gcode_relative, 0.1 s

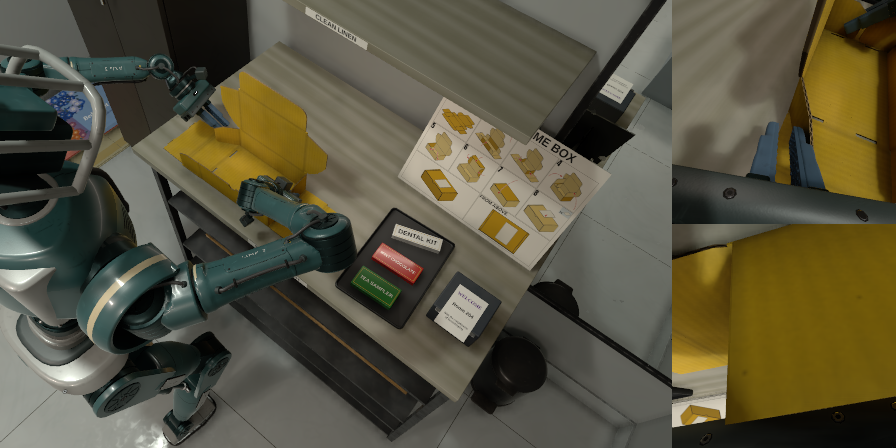R 514 -124 30, 67 3 -74, -5 100 0, 3. L 542 163 46, 21 -75 -62, -96 -26 -1, 13. Base. Camera -31 -596 1095, 45 27 -85, 64 -76 9

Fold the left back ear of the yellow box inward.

T1 G91 G1 X0.0 Y0.0 Z0.0 A0.0 B0.0 C0.0 S0.0
T2 G91 G1 X-8.0 Y-6.1 Z0.3 A0.9 B0.3 C4.0 S13.6
